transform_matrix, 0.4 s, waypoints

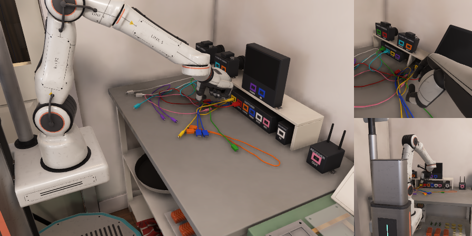R 635 9 949, 5 36 -93, 97 22 14, 10, tips 24 44 155, 25 90 157, 8 61 105, -14 57 94, -31 56 84. Base. Camera 55 -946 1504, 36 78 -51, 91 -42 -1
matrix: -0.254 0.966 0.053 0.635 0.906 0.218 0.364 0.009 0.340 0.140 -0.930 0.949; gripper: 0.010; thumb: 0.024 0.044 0.155; index: 0.025 0.090 0.157; middle: 0.008 0.061 0.105; ring: -0.014 0.057 0.094; little: -0.031 0.056 0.084
base: 0.000 0.000 0.000

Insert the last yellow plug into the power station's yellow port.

matrix: -0.609 0.781 -0.135 0.609 0.725 0.618 0.304 0.000 0.321 0.087 -0.943 0.951; index: 0.025 0.089 0.156; middle: 0.009 0.061 0.105; little: -0.030 0.056 0.084
